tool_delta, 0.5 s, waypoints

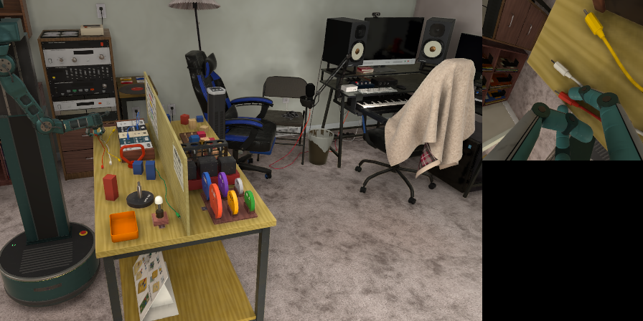R -850 951 2230, -23 82 52, 31 57 -76, 31, tips 0 29 106, 17 10 152, -19 11 153. Base. Camera 1792, 1 45 89, 100 -3 0

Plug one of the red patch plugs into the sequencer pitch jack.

R502497495500501499489t500500500i500500501m513493494 B499500500
